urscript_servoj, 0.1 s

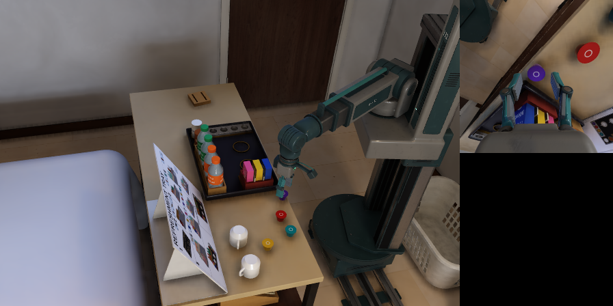R joints -41 89 46 47 0 -89 73, 466 365 52, 0 0 -100, 52 85 0, 54. Torso joints 602. Base. Camera 703 1532 1225, -3 -75 -66, -100 0 4
servoj([-0.7194, 1.5485, 0.046, 0.047, 0.0013, -1.5483, 1.2682])
rq_move(111)
set_torso([0.602])
set_base([0.000, 0.000, 0.0000])

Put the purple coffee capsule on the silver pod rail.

servoj([-0.7194, 1.5429, 0.046, 0.047, 0.0017, -1.5425, 1.2671])
